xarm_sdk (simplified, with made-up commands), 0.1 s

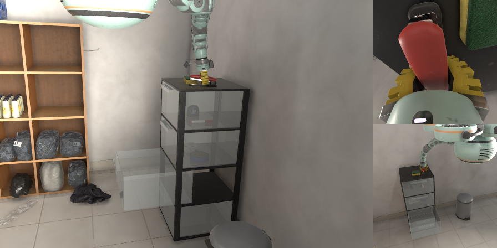R 512 347 672, 19 -3 -98, 25 97 2, 20. Camera -98 -1213 926, 30 91 -28, 95 -30 4
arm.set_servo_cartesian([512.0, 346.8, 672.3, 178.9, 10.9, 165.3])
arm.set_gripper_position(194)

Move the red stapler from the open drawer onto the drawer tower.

arm.set_servo_cartesian([512.9, 347.2, 672.3, 178.8, 10.9, 165.4])
arm.set_gripper_position(467)
